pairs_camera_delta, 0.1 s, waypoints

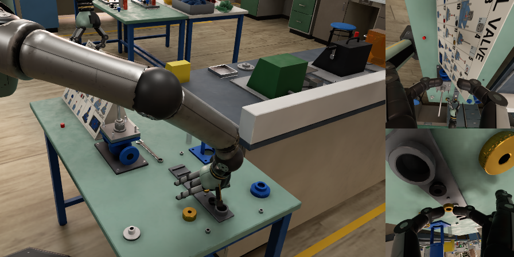R 41 194 1153, -24 50 83, -96 -1 -27, 13, tips 0 -18 129, 23 91 138, 0 13 130, -23 91 138. L -392 -305 1413, 7 95 31, 83 -23 52, 24, tips 0 22 129, 23 -102 130, 0 -20 131, -23 -102 130. Base. Camera 778, 7 -86 -50

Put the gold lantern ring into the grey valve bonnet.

R: position x=-14 y=-19 z=+1 rotation rx=+0.0 ry=-0.7 rz=+0.1 grip=-13 thumb thumb_x=+0 thumb_y=+2 thumb_z=-1 index index_x=+0 index_y=+0 index_z=+0 middle middle_x=+0 middle_y=-3 middle_z=-1 ring ring_x=+0 ring_y=+0 ring_z=+0 | L: position x=+0 y=+0 z=+0 thumb thumb_x=+0 thumb_y=+0 thumb_z=+0 index index_x=+0 index_y=-2 index_z=-1 middle middle_x=+0 middle_y=+0 middle_z=-1 ring ring_x=+0 ring_y=-2 ring_z=-1 | base forward=+0 left=+0 turn_left=+0.0
